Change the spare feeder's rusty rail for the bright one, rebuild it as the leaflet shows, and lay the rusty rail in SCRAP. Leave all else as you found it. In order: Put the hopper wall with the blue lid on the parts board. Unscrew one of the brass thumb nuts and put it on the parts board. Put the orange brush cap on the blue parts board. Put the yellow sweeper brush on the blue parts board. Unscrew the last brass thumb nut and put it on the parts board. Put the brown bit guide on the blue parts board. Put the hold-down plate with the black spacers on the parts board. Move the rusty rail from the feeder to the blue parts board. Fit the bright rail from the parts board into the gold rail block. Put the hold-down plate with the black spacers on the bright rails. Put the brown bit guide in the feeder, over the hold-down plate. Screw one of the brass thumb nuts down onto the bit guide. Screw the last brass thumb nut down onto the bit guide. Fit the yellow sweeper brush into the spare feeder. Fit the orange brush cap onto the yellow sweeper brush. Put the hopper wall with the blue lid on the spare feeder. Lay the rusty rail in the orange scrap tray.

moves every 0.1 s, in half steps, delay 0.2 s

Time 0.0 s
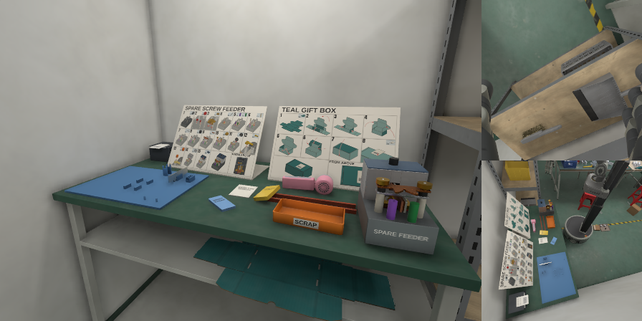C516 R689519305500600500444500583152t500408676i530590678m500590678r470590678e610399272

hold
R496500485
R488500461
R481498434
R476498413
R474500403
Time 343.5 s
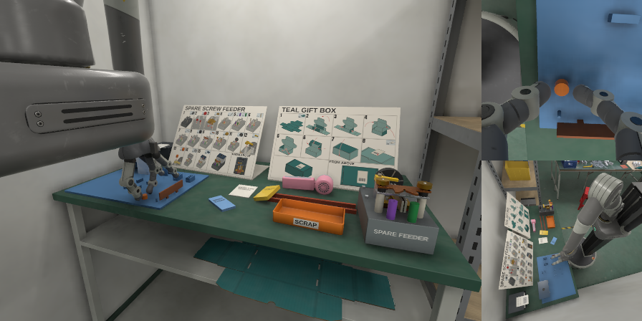C516 R425575426500600500536500593025t500475676i530625657m500523678r470624657e437411397

hold
hold
hold
Rt500503500m500496500
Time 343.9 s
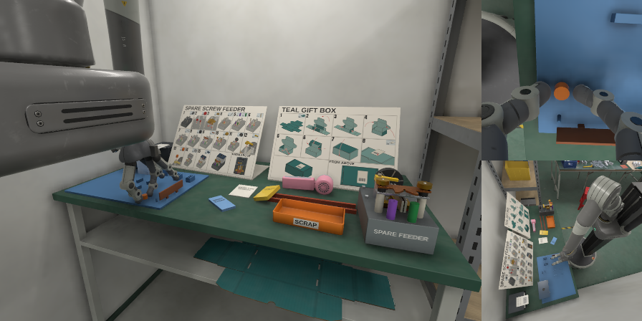C516 R425576426500600500536500593025t500475676i530625657m500523678r470624657e437412398

Rt500504500
Rm500495500
Rt500505500m500495500
R500502503t500505500m500495500
Rt500505500m500495500
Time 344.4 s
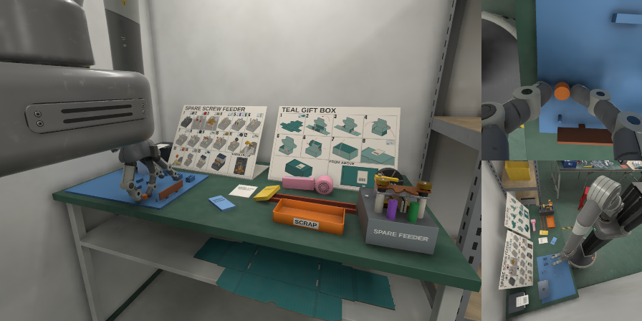C516 R425575426500600500536500593019t500477676i530625657m500519678r470624657e437412398

Rt500506500m500499500
Rt500504498i500499501m500496498r500499501
Rt500506497i500494505m500492496r500496504
Rt500509496i500493506m500488495r500493506
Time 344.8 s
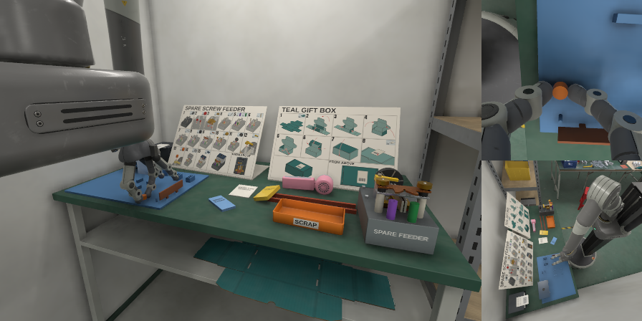C516 R425575426500600499536501593016t500478677i530625657m500517679r470624657e437412398

R500504503i500492506r500493506
Ri500492506r500492506
R500500503i500492506m500490497r500492506
R500492503i500492505r500492506
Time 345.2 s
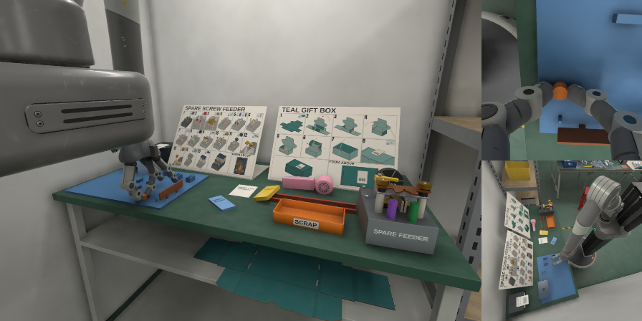C516 R425576426500600499536501593013t500479676i530616664m500515677r470617663e437412398

R501478501i500492505m500490496r500492505
R501460499t500507498i500492505m500489496r500492505
R504446499i500492505r500492505
R521434495i500492505r500492505e536450460
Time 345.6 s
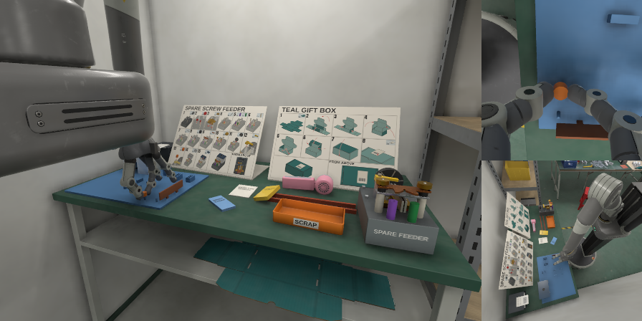C516 R425571426500600500536500593013t500479675i530607670m500516678r470607670e438408395

R544428492i500491504r500493504e553446451
R565426488e560446444
R573430485e560450438
R579434485e557456438
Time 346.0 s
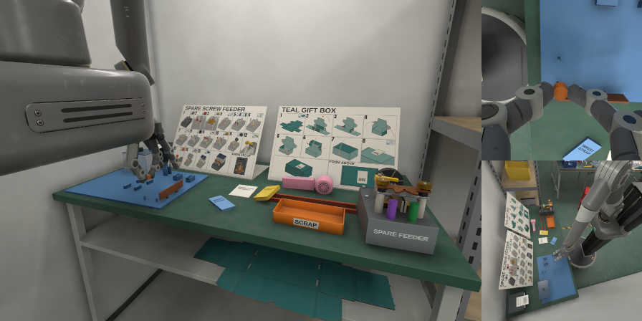C516 R434555424500600500536499593013t500479676i530596675m500516678r470599675e447397384

R582440485e553462440
R589454483
R593468482
R599482481
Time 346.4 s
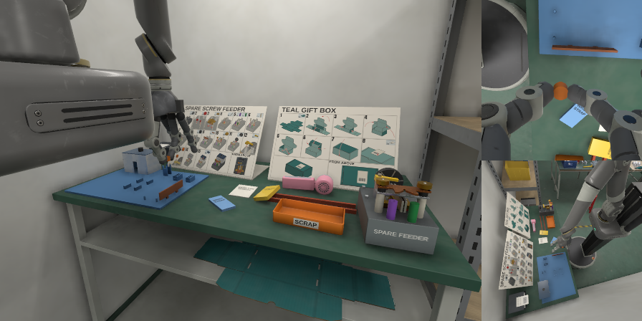C516 R452542420500600501536499593013t500479676i530595676m500516678r470598675e459388370

R602492481
R603498480499498499500
R604498479
R606498480
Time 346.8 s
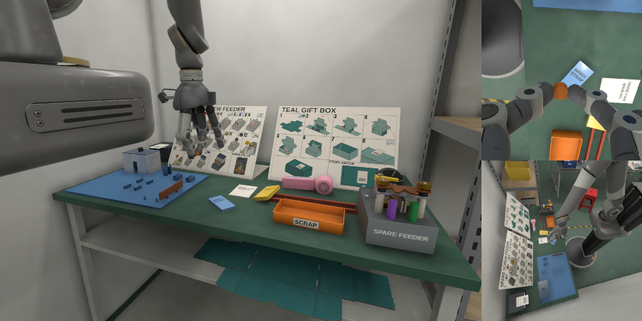C516 R475539416500600500535500594013t500479676i530595676m500516678r470598675e469386364

R604498481
R604498479
R604498479
R603498480
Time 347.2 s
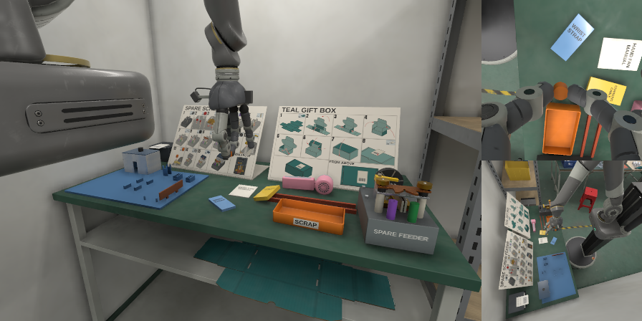C516 R495539412500600500535500594013t500479676i530595676m500516678r470598675e477388360

R604498481500500500500
R606498480
R604498479e549520478
R604496479500500497500
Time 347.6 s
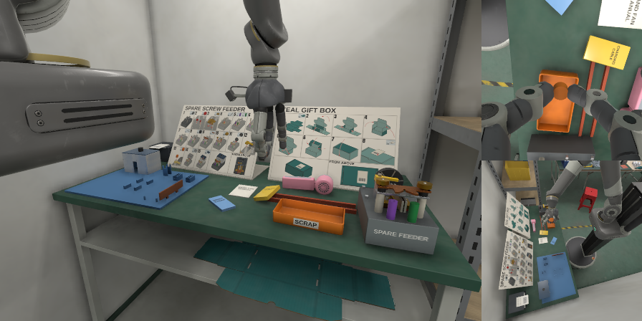C516 R518538407499600500535500594013t500479676i530595676m500516678r470598675e487390355

R603498480
R603498480
R606498480
R603498480
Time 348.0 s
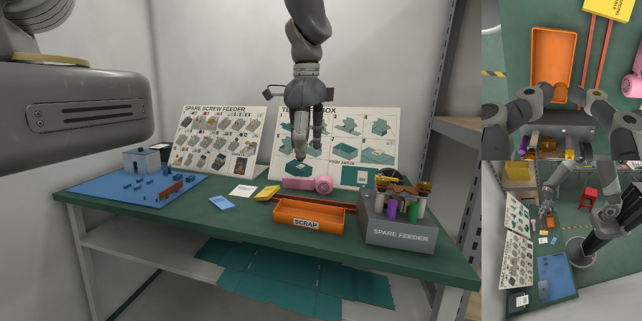C516 R545538401500600500534500594013t500479676i530595676m500516678r470598675e500397350

R597498480
R582502485500498494500
R565506488498498490500
R549512492496500485500
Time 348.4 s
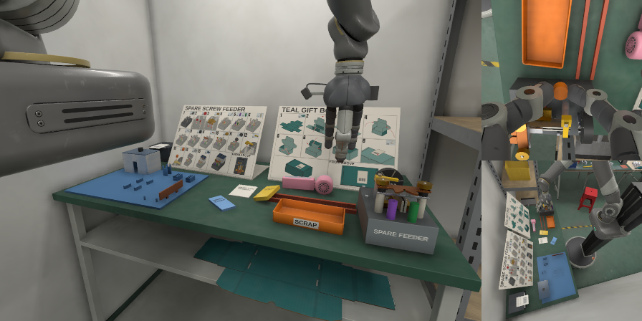C516 R566538397501600500534500594013t500479676i530595676m500516678r470598675e509404348

R542518494493500479500
R541520495493500476500
R540520494493500476500
R532518495493498479500
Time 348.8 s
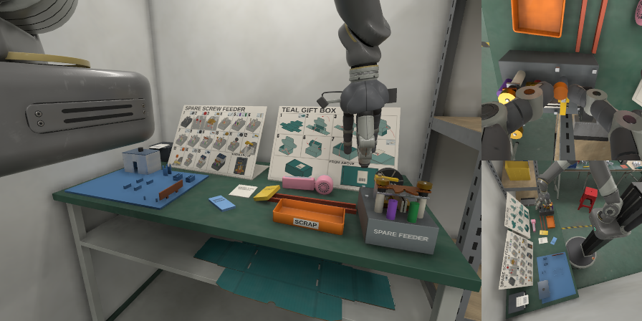C516 R576541395512599496534500594013t500479676i530595676m500516678r470598675e510406351

R525514497494500483500
R513506498497500489500
R503500500
hold
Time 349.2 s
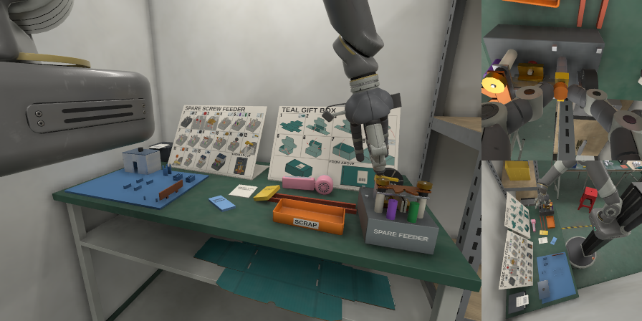C516 R583544393526596491534500594013t500479676i530595676m500516678r470598675e508409359

R500500500
hold
hold
hold
hold
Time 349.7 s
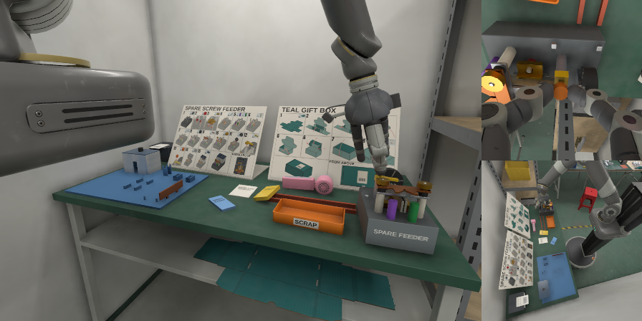C516 R583544393526596491533500594013t500479676i530595676m500516678r470598675e507408359

hold
R500506500504498501500
R501514499506498503500
R503514497504500501500
R501508499503500500500
R500504500
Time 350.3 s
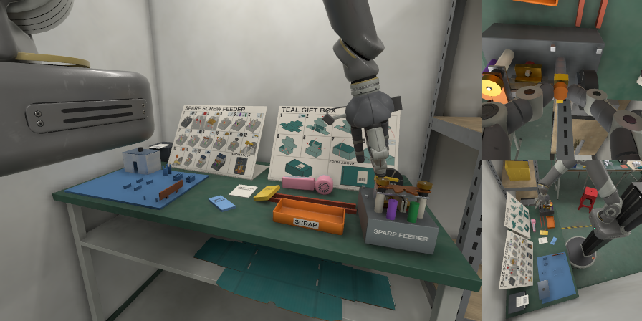C516 R583546393525596493533498594013t500479676i530595676m500516678r470598675e509409358

hold
R501502499500500503500
R504500499502500507500
R506502497504500515500
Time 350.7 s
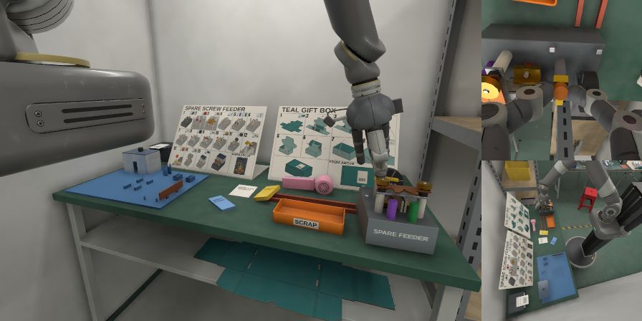C516 R584547393525597494533497594013t500479676i530595676m500516678r470598675e510410357

R507502496509500525500
R508502497512500531500
R508502497512500531500
R504502499507500521500
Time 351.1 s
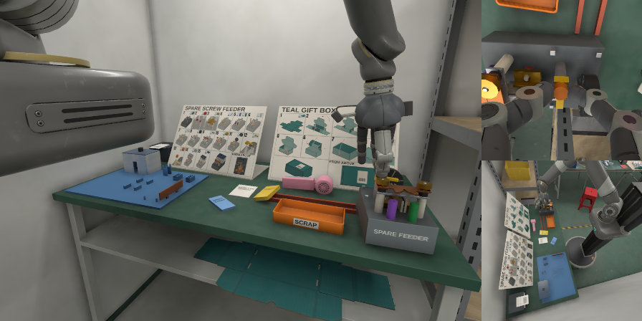C516 R585548393508600500533497594013t500480676i530595676m500516678r470598675e518415349

hold
hold
Rt500505498i500499501m500491496r500499500
Rt500502500i500500501m500497499
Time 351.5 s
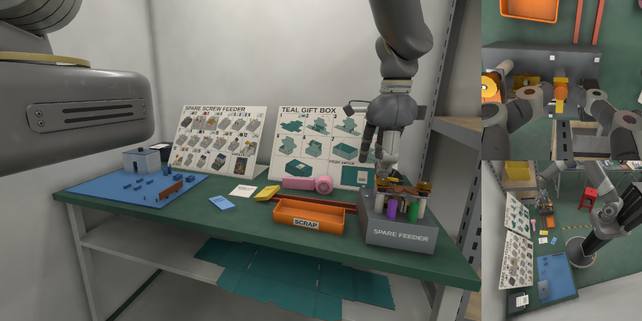C516 R585548393499600503533497594013t500480676i530595676m500516678r470598675e522419345

Rt500499500i500500499m500501500r500501500
Rt500498500i500500499m500502500r500501500
Rt500497500m500503500
Ri500501500
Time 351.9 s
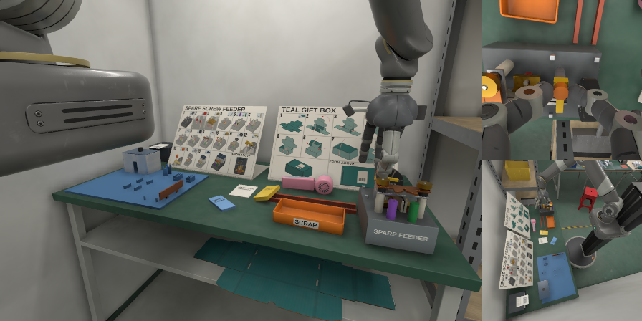C516 R585548393499600503533497594016t500478676i530594676m500518678r470599675e522419345

Rt500498500i500502499m500502500r500501499
Rt500500499i500514493m500502500r500512492
R500496500t500500499i500520489m500502500r500515491
R500482497501498499500t500501500i500517490r500516490
R497470492501492499500t500500501i500516489r500515489e493480479
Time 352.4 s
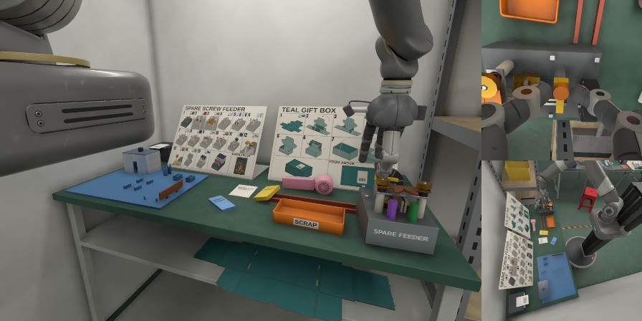C516 R585548393499600503533497594021t500476676i530598674m500520678r470601674e522419345

R493476476503480497500i500511492r500511491
R492492465504470496500i500508493r500508493
R495504476504478499500
R498510493i500501499r500502498
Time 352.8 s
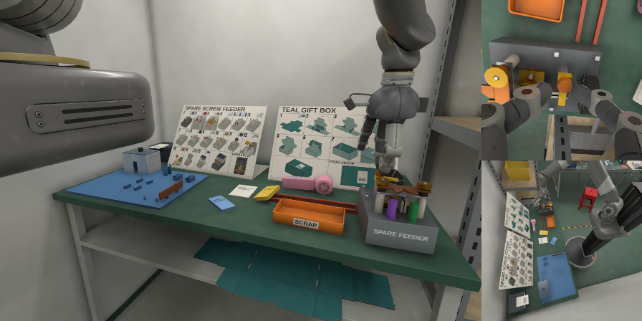C516 R584543390501600504526496597022t500476676i530621660m500521678r470620661e520415341

R500512500500500500500i500505496
R500512500i500505496r500501499
R499514499m500502501
R499516499m500503502
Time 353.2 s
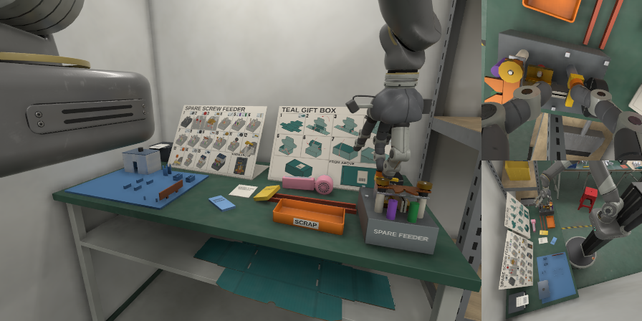C516 R584544387501600507516493598020t500476676i530623658m500520677r470624657e521414337

hold
R500512497m500505503
R500506497
R500496497m500505504
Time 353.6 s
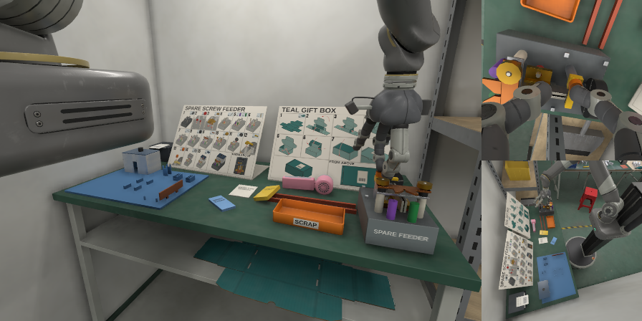C516 R584545388502600507516493598020t500476676i530623658m500519676r470624657e521414337

R500486497m500505504
R500478500
R499482501m500499499
Rm500497498
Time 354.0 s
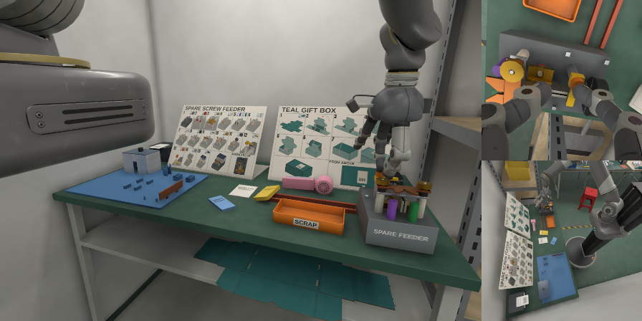C516 R584543387501600506516493598025t500476676i530623658m500525680r470624657e520412337

hold
hold
R500480500500498500500t500497499m500502499
R500462500497490500500t500497500
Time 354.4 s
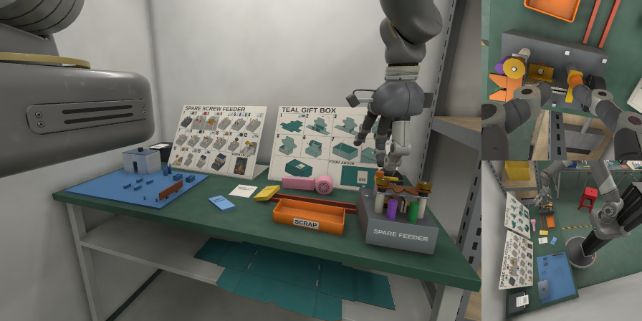C516 R584541387501600506516494598023t500476676i530623658m500522679r470624657e519412337

R500458500494464500500i500502498
R500468500493442502500t500499500m500501500
R503476500493440499500
R500484503493450499500
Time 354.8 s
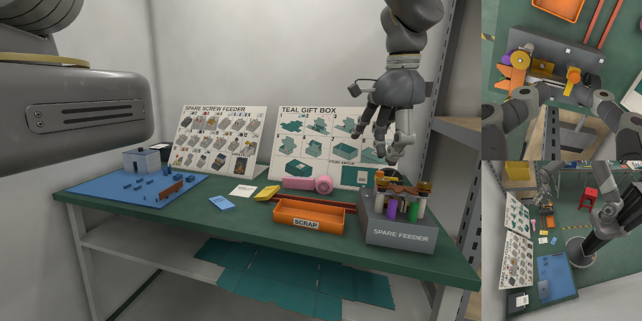C516 R583535387501600504503496600026t500474676i530623658m500524678r470624657e518410336

R499492501496472499500
hold
hold
R500500500499500501500
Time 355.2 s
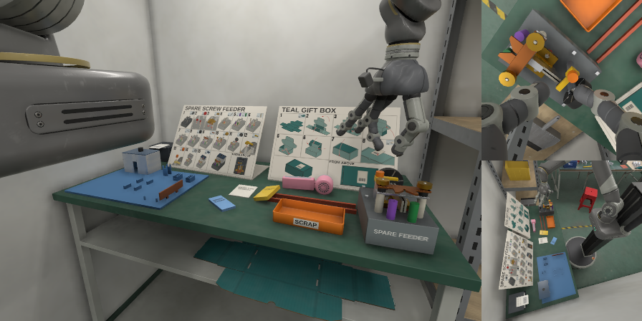C516 R584531387500600500468500595027t500474676i530623659m500524678r470624657e518409336

hold
hold
Rt500499500
Rt500490503i500498501m500510503r500496504
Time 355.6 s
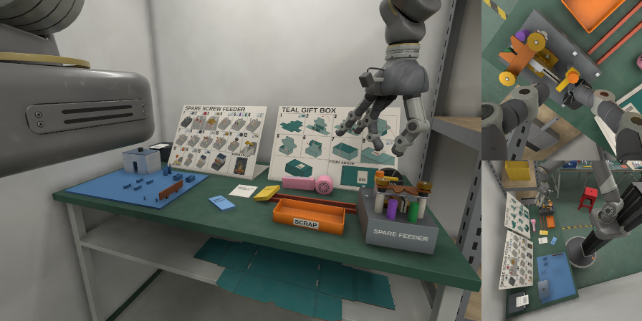C516 R584531387500600499467500594027t500474676i530623659m500524678r470624657e518410336

Rt500469507i500488509m500527506r500485512
Rt500448504i500478515m500550504r500473518
Rt500444497i500475514m500551498r500471517
Rt500459494i500483508m500537495r500479511
Rt500475493m500523494
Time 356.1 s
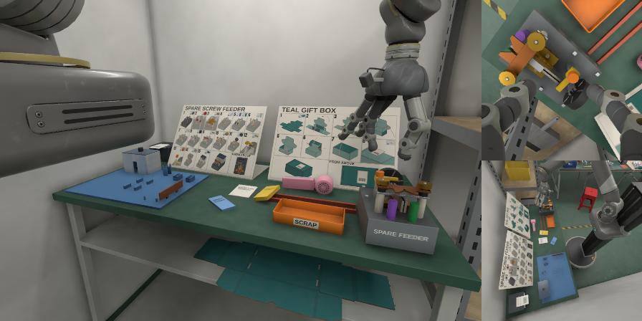C516 R584531387500600499467500594076t500450682i530608670m500549684r470612667e518410336

hold
Rt500495498
R496500501m500502500
R478500512500498500500
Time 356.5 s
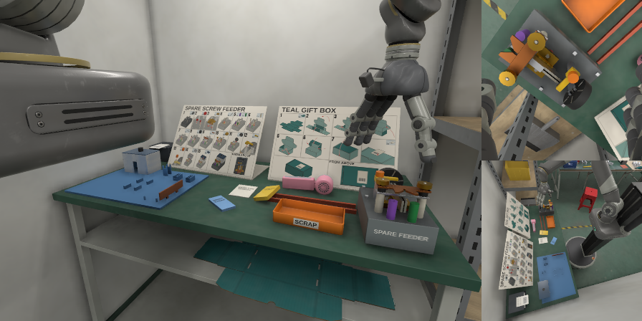C516 R584531387500600499467500594152t500409677i530591678m500589678r470591678e518410336

R455500526501494499500
R433502541500490500500
R417502548500490500500
R410502552500488500500
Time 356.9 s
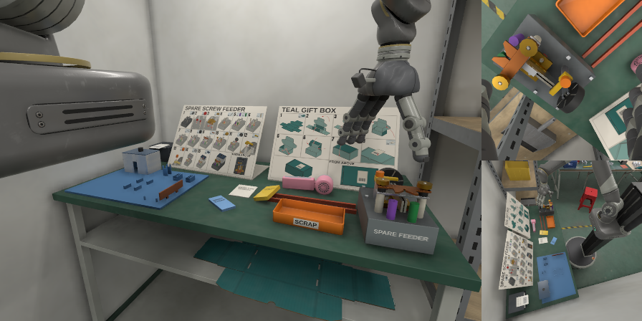C516 R579531390500600500465500594152t500407676i530591678m500591678r470591678e516407337

R407502552500488500500e473478519
R409502554501488501500
R410502552501488501500
R409502554499490501500
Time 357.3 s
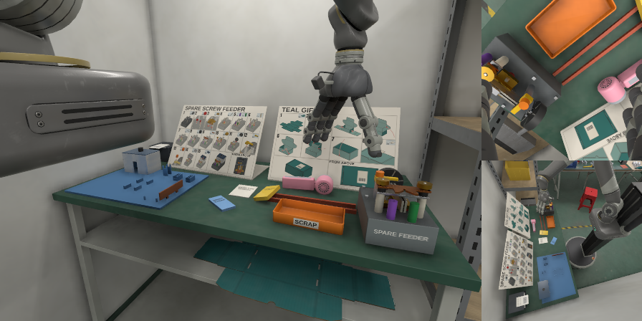C516 R557532403501600500456500590152t500407676i530591678m500591678r470591678e508401343

R409502554499488501500
R409502554500488500500
R410502552500488500500
R409502554501488501500
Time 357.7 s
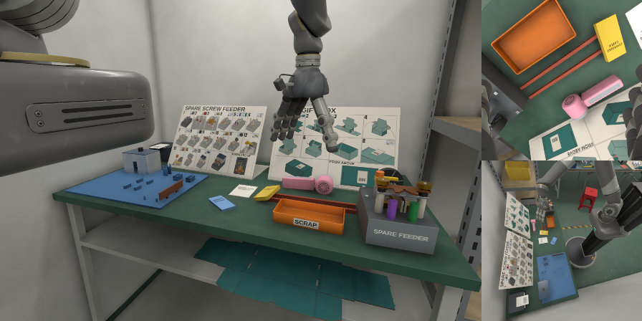C516 R540532414500600500449500586152t500407676i530591678m500591678r470591678e503399348

R409502554501488501500
R410502552500488500500
R410502552500488500500
R409502554500488500500e479506536
